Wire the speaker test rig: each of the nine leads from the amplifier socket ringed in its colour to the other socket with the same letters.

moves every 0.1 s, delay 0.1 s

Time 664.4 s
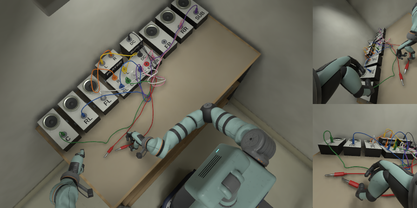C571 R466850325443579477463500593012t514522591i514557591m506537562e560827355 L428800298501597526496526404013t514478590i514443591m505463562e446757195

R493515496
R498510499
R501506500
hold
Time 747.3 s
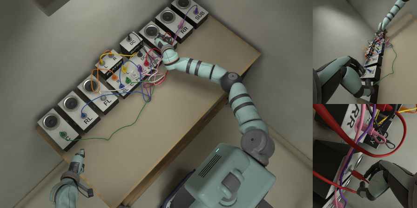C571 R511831460537537585408499540003t514528590i515551592m505536562e581799380 L428800298501597526496526404013t514478590i514443591m505463562e446757195

Ri501495500
Rt500502500i500499500
Rt500503500i500501499
Rt500504500
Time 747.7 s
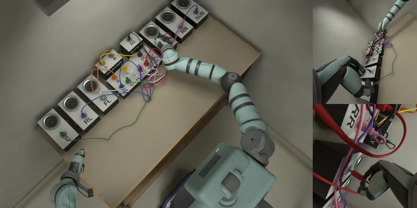C571 R511831460537537585408499540000t515530591i515548592m505537563e581799380 L428800298501597526496526404013t514478590i514443591m505463562e446757195

Rt500502500
Rt501502498i501495498m500500499
Rt501506496i502491496m500500497
Rt501509494i502488494
Rt501509495m500500497
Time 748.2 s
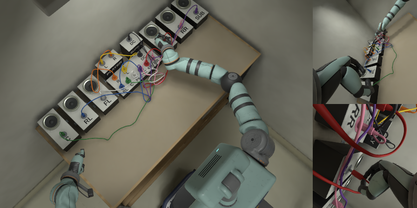C571 R511831460537537585408499540000t515532590i516547591m505537562e581799380 L428800298501597526496526404013t514478590i514443591m505463562e446757195

Rm500500497
Rt501509495
Rm500500497
R501500499t501512493i500488493
R501502500t503518488i502482488m500500497
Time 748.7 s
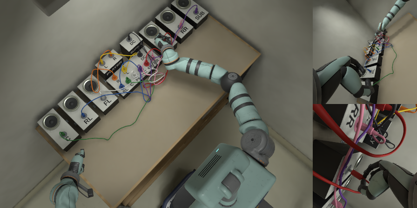C571 R511831460537537585408499540000t515532590i518546591m505537557e581799380 L428800298501597526496526404013t514478590i514443591m505463562e446757195

R502504500t503521485i503480485
R502506500m500500498
R501509500m500501498
R501511501
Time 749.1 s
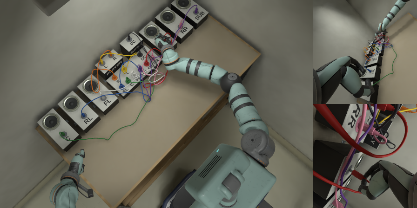C571 R511831460537537585409498540000t514533589i516545591m505537554e580799380 L428800298501597526496526404013t514478590i514443591m505463562e446757195

R501513501
R502510500
R502508499
hold
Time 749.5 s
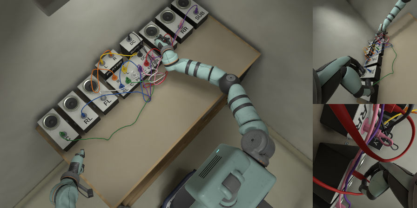C571 R511834460537537585409498540000t514534588i516545591m505538553e579801379 L428800298501597526496526404013t514478590i514443591m505463562e446757195

hold
hold
R501506500t504517489i504482487
R501503500500500499500t502507496i502492494m500499504
R502501499t501494502i500506500m500498507
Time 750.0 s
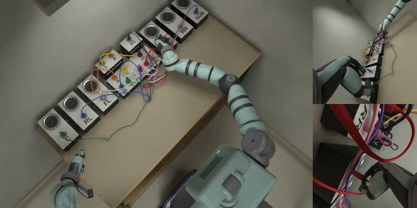C571 R511834460537537585409498540000t514534588i516546591m505538553e579801379 L428800297501597526496526404013t514478590i514443591m505463562e446757195

R502498499501500500500t500489502i498511500m500499506
Rt501487502i499512500
Rm500501504
Rt500496500i500503500
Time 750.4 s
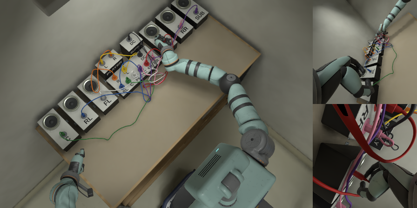C571 R511835461537536586409498541008t514525590i515555591m505536559e580801379 L428800298501597526496526404013t514478590i514443591m505463562e446757195

Rt499500500i500499500
Rt500501500
R500497499t500501500
R500494499
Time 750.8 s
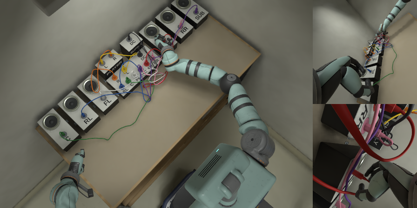C571 R511834460537536586409498541013t514521590i515557591m505537562e580801379 L428800298501597526496526404013t514478590i514443591m505463562e446757195

R501489498
R501484496
R500479493
R499475490499500500500e503489504
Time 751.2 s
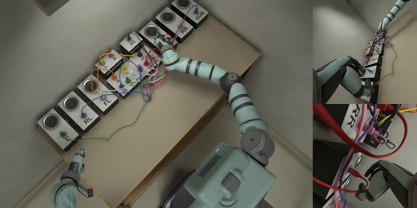C571 R511830460537536586409498541012t514522590i514557591m505537562e581799380 L428800298501597526496526404013t514478590i514443591m505463562e446757195

R501475488498500501500e505487504
R503477486496500502500
R507480484492501504500
R511484482488501505500
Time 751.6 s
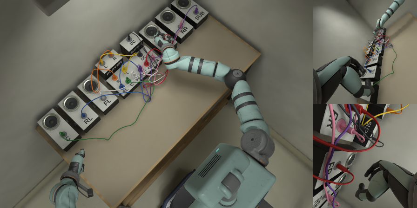C571 R511820455536539584409498540012t514522590i514557591m505537562e585794382 L428800298501597526496526404013t514478590i514443591m505463562e446756195

R513487481485501506500
R514489480484501507500
R515490480484501507500
R515490480483501508500
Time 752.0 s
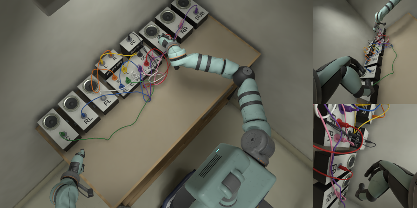C571 R516815446533559574409498542012t514522590i514557591m505537562e593790383 L428800298501597526496526404013t514478590i514443591m505463562e446756195

R515491480483501508500
R516494480483501507500
R516496481483501507500
R517498482483501508500
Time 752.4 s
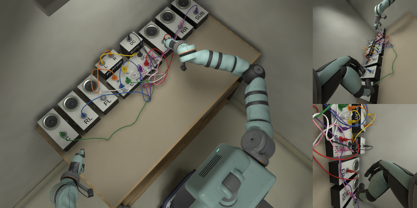C571 R522812437526578557410499543012t514522590i514557591m505537562e602786383 L428800298501597526496526404013t514478590i514443591m505463562e446756195

R517499482483501508500
R517500482483501508500
R516500483484501507500
R515499484486501507500
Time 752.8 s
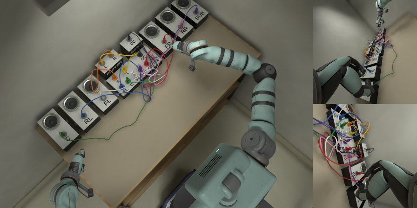C571 R528813428517592535410499544012t514522590i514557591m505537562e612782382 L428800298501597526496526404013t514478590i514443591m505463562e446756195

R511499488489501505500
R508499493493501503500
R504499496
R502499498499500500500
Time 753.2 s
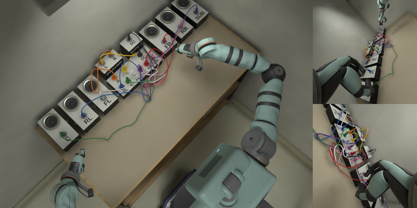C571 R533813422510598520411500545012t514522590i514557591m505537562e619779380 L428800298501597526496526404013t514478590i514443591m505463562e446756195

R501499499499500500500
hold
hold
hold
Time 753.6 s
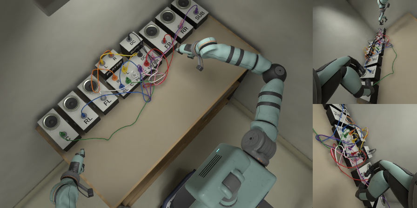C571 R533813422509598518411500545012t514522590i514557591m505537562e619779380 L428800298501597526496526404013t514478590i514443591m505463562e446756195

R500498499
hold
hold
hold
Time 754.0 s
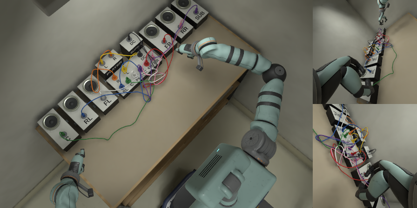C571 R533813422509598518411500545012t514522590i514557591m505537562e619779380 L428800298501597526496526404013t514478590i514443591m505463562e446756195

hold
hold
hold
hold
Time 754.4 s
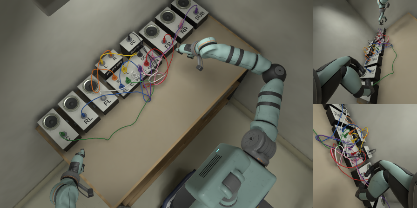C571 R533813422509598518411500545012t514522590i514557591m505537562e619779380 L428800298501597526496526404013t514478590i514443591m505463562e446756195

done
